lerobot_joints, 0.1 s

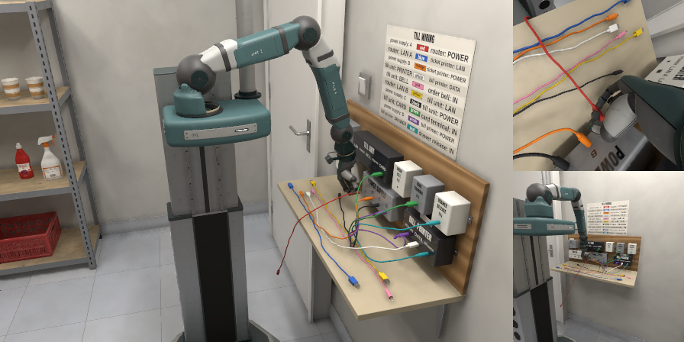R joints -93 68 95 3 -96, 66 520 956, 58 30 -76, -80 3 -60, 1, tips 19 34 106, 20 56 108, 6 45 63. Torso joints 936. Base. Camera 1279 -109 1664, -89 20 -41, 23 97 -3
{"j1.pos": -93.2, "j2.pos": 67.8, "j3.pos": 94.8, "j4.pos": 2.6, "j5.pos": -96.0, "grip.pos": 1, "thumb_x.pos": 19.3, "thumb_y.pos": 34.3, "thumb_z.pos": 106.5, "index_x.pos": 19.9, "index_y.pos": 55.5, "index_z.pos": 108.0, "middle_x.pos": 6.5, "middle_y.pos": 44.9, "middle_z.pos": 62.7, "t1.pos": 936.2, "forward.pos": 0.0, "left.pos": 0.0, "turn_left.pos": 0.0}

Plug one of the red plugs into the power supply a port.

{"j1.pos": -93.2, "j2.pos": 67.8, "j3.pos": 94.8, "j4.pos": 2.6, "j5.pos": -95.9, "grip.pos": 0, "thumb_x.pos": 19.9, "thumb_y.pos": 40.6, "thumb_z.pos": 103.6, "index_x.pos": 20.6, "index_y.pos": 47.7, "index_z.pos": 103.1, "middle_x.pos": 6.5, "middle_y.pos": 44.8, "middle_z.pos": 63.1, "t1.pos": 936.2, "forward.pos": -0.1, "left.pos": 0.0, "turn_left.pos": 0.0}
